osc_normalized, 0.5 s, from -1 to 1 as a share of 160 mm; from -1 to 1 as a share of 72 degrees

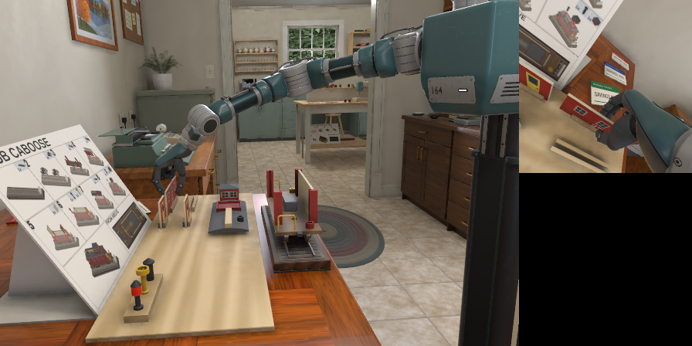R 696 -395 58, 0 0 -100, 97 -23 0, 24, tips 15 28 124, 23 66 126, 6 66 125, -10 40 66, -22 39 59. Base. Camera 764 716 358, -28 -93 -23, -96 29 -3

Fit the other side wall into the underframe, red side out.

[0.000, 0.000, 0.000, 0.000, 0.000, 0.000, 0.81, 0.000, 0.044, 0.000, 0.001, -0.062, 0.005, 0.002, -0.051, -0.001, 0.000, 0.000, 0.000, 0.000, 0.000, 0.000, 0.000, 0.000, 0.000]
